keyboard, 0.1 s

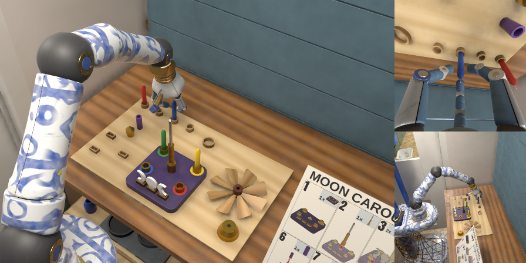R -45 827 916, 14 94 31, -62 -17 77, 31, tips 0 -23 147, 21 12 147, -20 11 146. Camera 921, 2 72 69, 100 -3 0

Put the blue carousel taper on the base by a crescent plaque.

> f5 s1
